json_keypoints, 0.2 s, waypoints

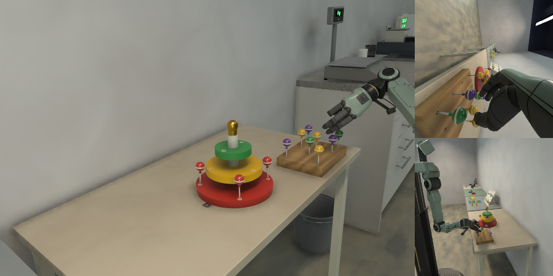R 465 18 128, 66 35 -67, -36 92 13, 40, tips 19 27 148, 31 86 150, 8 86 149, -13 48 80. Camera -224 1068 547, 76 -55 -35, -60 -80 -6
{"arm": {"points": [386.3, -23.2, 208.8, 475.9, -9.5, 124.6, 454.3, 46.3, 132.4], "thumb": [19.3, 26.6, 148.1], "index": [30.6, 86.1, 149.7], "middle": [8.3, 86.1, 149.3], "ring": [-13.5, 48.4, 79.6]}}

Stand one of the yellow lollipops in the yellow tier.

{"arm": {"points": [396.5, -17.4, 199.3, 486.0, -3.6, 115.1, 464.5, 52.0, 122.8], "thumb": [19.4, 26.4, 148.1], "index": [30.6, 85.6, 149.7], "ring": [-13.5, 48.2, 79.1]}}
